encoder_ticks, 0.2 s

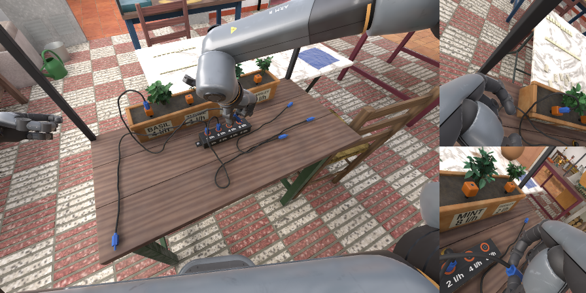R joints 113 51 -106 105 -99 84 -58, 516 -96 936, 0 -1 -100, 68 -73 1, 2, tips 16 33 107, 25 57 109, 6 45 63, -14 43 56. L joints 107 130 -128 112 -38 43 -142, 467 349 1007, 17 -91 -37, -71 -38 60, 13, tips 17 -26 108, 26 -67 108, 6 -44 75, -13 -40 66. Torso joints 584. Base. Camera 124 -7 1330, 59 -6 -80, -10 -100 0
3339,2623,838,3242,920,3009,1383,2,16,33,107,25,57,109,6,45,63,-14,43,56,3263,3523,591,3325,1616,2540,430,13,17,-26,108,26,-67,108,6,-44,75,-13,-40,66,584,0,0,2048

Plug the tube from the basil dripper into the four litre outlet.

3320,2696,831,3270,876,2929,1431,0,17,37,106,24,52,106,6,45,63,-13,42,56,3263,3523,591,3324,1617,2541,429,14,17,-26,108,26,-68,109,6,-44,75,-13,-40,66,584,0,0,2048
